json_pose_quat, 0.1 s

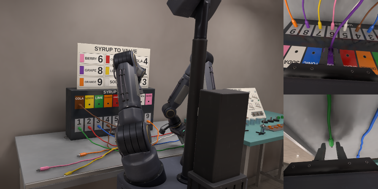R 296 -265 28, -5 -53 -85, 100 -9 -1, 29. L 610 -58 217, 51 -3 -86, 3 100 -2, 14. Base. Camera -673 622 475, 85 -51 -14, -51 -86 5
{"right": {"position": [0.296, -0.265, 0.028], "rotation": [0.183, 0.710, 0.648, -0.206], "gripper": 0.029}, "left": {"position": [0.610, -0.058, 0.217], "rotation": [0.266, 0.014, 0.964, -0.012], "gripper": 0.014}, "base": [0.000, 0.000, 0.000]}

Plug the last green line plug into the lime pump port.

{"right": {"position": [0.296, -0.265, 0.018], "rotation": [0.187, 0.709, 0.649, -0.205], "gripper": 0.023}, "left": {"position": [0.623, -0.058, 0.217], "rotation": [0.271, 0.014, 0.963, -0.014], "gripper": 0.000}}
